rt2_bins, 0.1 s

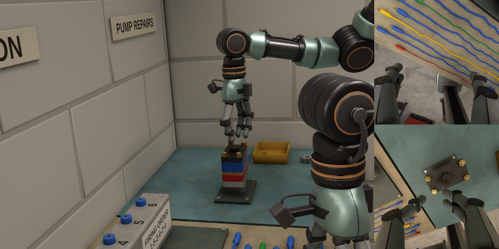R 484 -396 184, 0 0 -100, -75 -67 0, 31, tips 0 -30 146, 12 19 147, -12 19 147. L 545 237 162, 0 0 -100, 0 -100 0, 126, tips 0 75 145, 12 -74 147, -12 -74 147. Base. Camera 789 687 521, -15 -95 -26, -98 18 -8

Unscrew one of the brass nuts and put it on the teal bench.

0 128 130 126 128 127 100 218 128 128 128 128 128 128 128 128 128 128 128 128 128 128 128 0 128 128 128 128 128 128 128 128 128 128 128 128
